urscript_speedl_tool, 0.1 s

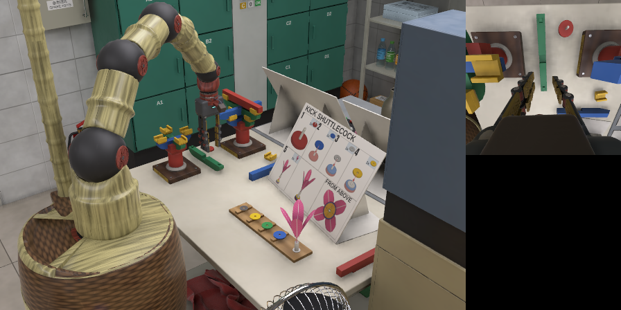R -106 886 1740, 0 100 -1, 80 1 60, 42. Base. Camera 983, -1 47 88, 100 3 0

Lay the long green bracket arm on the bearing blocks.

speedl(in_tool([0.002, -0.003, 0.058, 0.00, 0.00, 0.00]), a=5)
rq_move(174)
set_base([0.000, 0.000, 0.00])
